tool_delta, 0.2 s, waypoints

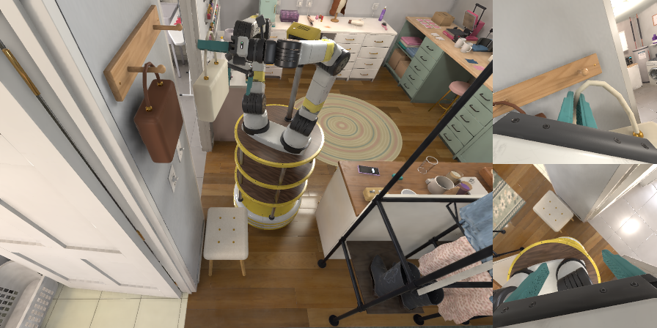R -18 669 1059, -9 99 -7, -86 -4 52, 110. L -122 331 753, -99 1 15, 13 56 82, 9. Camera 1935, 3 76 64, 100 -4 0

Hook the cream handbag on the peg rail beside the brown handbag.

R500500500 L529483506501500500491
